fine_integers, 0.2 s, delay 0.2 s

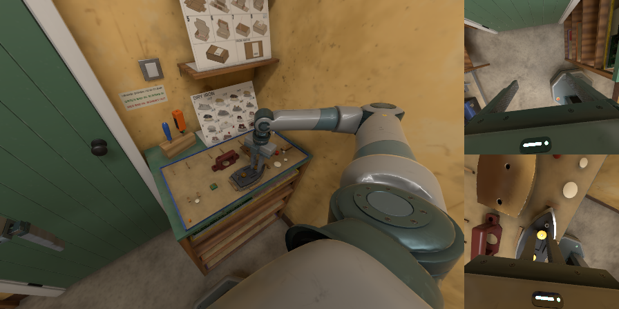R 457 -412 60, 0 0 -100, -97 -23 0, 24. L 496 344 142, 0 0 -100, 0 -100 0, 128. Base. Head -34 44. Camera 122 -46 621, 59 -40 -70, -56 -83 0
45680,-41237,5983,-24678,19427,32,2420,49620,34426,14250,31413,6,-39,12800,0,0,0,-5971,7737

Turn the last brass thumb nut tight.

46056,-41318,5980,-11081,29385,39,2195,49621,34447,14240,31410,7,-22,12800,-4,3,-1,-5963,7739
